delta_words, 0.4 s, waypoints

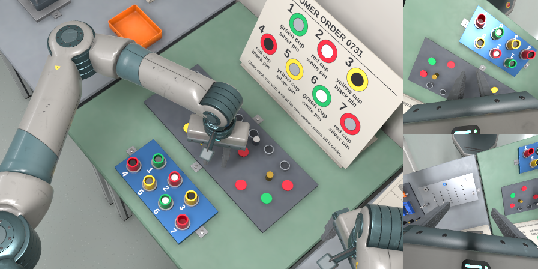R 280 1050 241, 0 100 0, -30 0 96, 128. L 43 1197 537, -1 100 -1, -99 -1 17, 32. Camera 1267, 1 89 45, 100 -1 0

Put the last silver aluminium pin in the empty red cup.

R right 0 L right 98 down 8 away 73 tipaway 1 tipright 1
